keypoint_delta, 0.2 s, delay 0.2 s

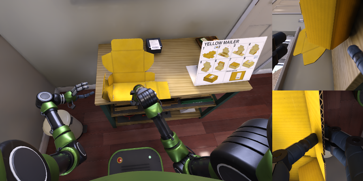R -17 703 350, -28 95 11, 5 13 -99, 0, tips 0 -6 144, 12 6 146, -12 8 146. L -292 664 404, 91 -7 42, 2 99 12, 94, tips 0 56 145, 12 -55 147, -12 -55 147. Base. Head -5 59. Camera 759, 0 86 51, 100 0 0

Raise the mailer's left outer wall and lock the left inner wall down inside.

R479500499497500496499500497t500528482i500474485m500475486 L496525503516457502456456523t500500500i500500500m500500500 B500500500
